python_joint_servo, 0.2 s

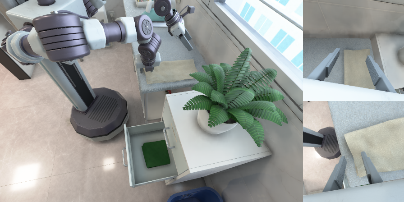R joints 117 13 -115 91 -51 40 -123, 496 18 434, -19 32 -93, 86 50 -1, 42. L joints 127 20 -116 94 -72 -9 -5, 671 175 541, 65 18 -74, 26 -97 -1, 76. Torso joints 538. Camera 694 -490 962, -17 53 -83, 94 34 2
right.servo_j([2.049, 0.231, -2.013, 1.581, -0.883, 0.706, -2.147])
right.gripper.move(0.042)
left.servo_j([2.208, 0.357, -2.025, 1.641, -1.264, -0.163, -0.082])
left.gripper.move(0.076)
torso.move(0.538)

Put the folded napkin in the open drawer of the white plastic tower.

right.servo_j([2.010, 0.228, -2.028, 1.590, -0.864, 0.650, -2.151])
left.servo_j([2.209, 0.358, -2.025, 1.642, -1.265, -0.163, -0.081])
